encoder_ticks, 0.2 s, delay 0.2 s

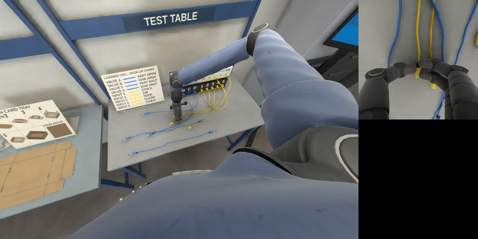R joints 86 34 -120 106 -58 -12 -21, 660 -166 16, 0 2 -100, -100 1 0, 3, tips 0 -15 159, 15 10 160, -15 13 161. Torso joints 894. Base. Head -17 57. Camera 125 -27 846, 51 -16 -85, -29 -96 0
3022,2438,685,3253,1384,1913,1814,3,0,-15,159,15,10,160,-15,13,161,894,0,0,2048,1853,2700

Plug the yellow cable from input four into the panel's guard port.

3093,2491,699,3304,1338,1956,1901,0,0,7,143,15,-8,148,-15,-7,149,886,0,0,2048,1855,2700
